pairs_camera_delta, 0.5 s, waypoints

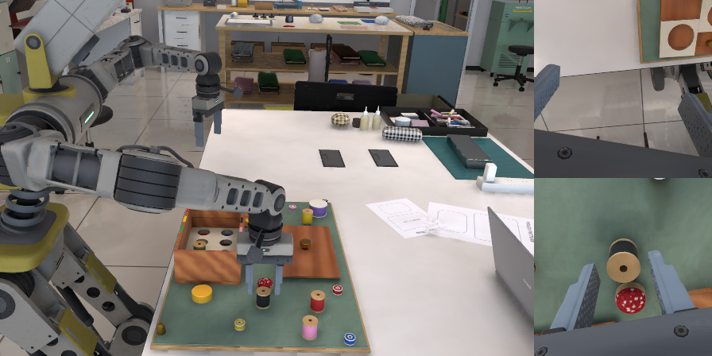R -7 228 1048, -3 91 41, -100 -2 -2, 46. L -169 -123 1463, -3 91 41, -33 37 -87, 110. Base. Camera 693, 3 -91 -41

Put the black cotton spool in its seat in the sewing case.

R: position x=-1 y=+14 z=+7 rotation rx=+0.0 ry=+0.0 rz=-0.1 | L: position x=+0 y=+0 z=+0 | base forward=+0 left=+0 turn_left=+0.0
